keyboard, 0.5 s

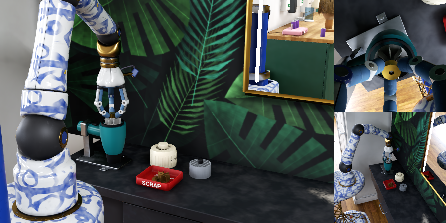R -174 460 1466, 1 100 1, 13 1 -99, 20, tips 0 -17 147, 16 10 146, -16 9 146. Base. Camera 1481, 0 30 95, 100 0 0

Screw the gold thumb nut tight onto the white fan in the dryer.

> e1 z8 thumb 0 -7 1 index 7 5 1 middle -7 4 2
